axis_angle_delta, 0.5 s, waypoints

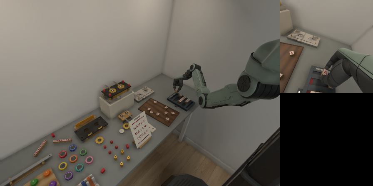R 632 -318 119, -16 22 -96, 97 -12 -20, 8, tips 19 38 148, 21 76 150, 9 54 76, -14 52 67. Base. Camera 3 678 931, 59 -52 -62, -62 -78 5

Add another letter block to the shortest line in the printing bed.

position: -1.8 -4.2 -4.6; rotation: 0.02 -0.33 0.94 14.8; gripper: 0.0; thumb: 0.1 1.2 -0.3; index: 0.2 -1.2 -0.3; middle: 0.0 -0.1 0.1; ring: 0.0 0.0 0.0
